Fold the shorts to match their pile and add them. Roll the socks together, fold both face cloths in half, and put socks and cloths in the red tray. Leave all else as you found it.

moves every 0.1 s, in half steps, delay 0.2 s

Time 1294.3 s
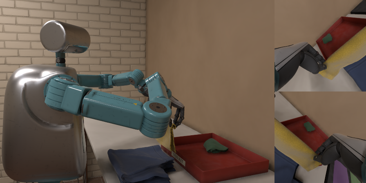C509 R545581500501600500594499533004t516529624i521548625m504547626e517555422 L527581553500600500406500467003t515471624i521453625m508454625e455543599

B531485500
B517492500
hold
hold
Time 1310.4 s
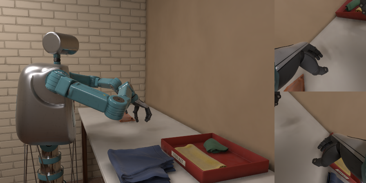C509 R503600595500600500595500532041t515519625i521575625m504575625e469564519 L485600649500600500405500467041t515481625i521425625m504426626e410552699

B500572501
B500571501
B500569501
B501568501
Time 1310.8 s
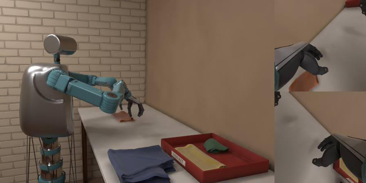C509 R491600630500600500595500532041t515519625i521575625m504575625e459564550 L472600684500600500406500467041t515481625i521425625m504426626e399552730

B501566500
B501564500
B500561501
B500558501
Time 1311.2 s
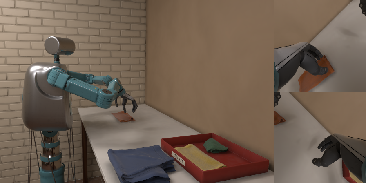C509 R481600658500600500595500532041t515519625i521575625m504575625e449564578 L463600712500600500406500467041t515481625i521425625m504426626e389552759

B500555501
B501551500
B501547500
B500543500
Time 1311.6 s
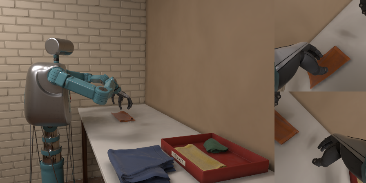C509 R473600680500600500595500533041t515519625i521575625m504575625e441564602 L455600733500600500406500467041t515481625i521425625m504426626e380552782

B500539501
B500534501
B500529500
B500523500
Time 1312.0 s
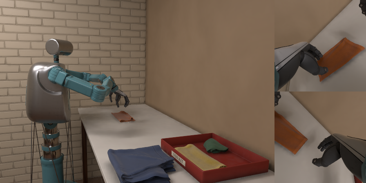C509 R467600699500600500595500533041t515519625i521575625m504575625e435564619 L448600753500600500406500467041t515481625i521425625m504426626e374552799

B500518500
B500513500
B500508500
hold
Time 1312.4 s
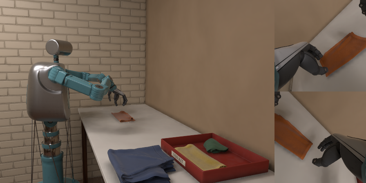C509 R464600707500600500595500533041t515519625i521575625m504575625e432564627 L445600761500600500406500467041t515481625i521425625m504426626e371552807

hold
R500504500 L500504500
R502524512 L502524512
R504544524 L502544524
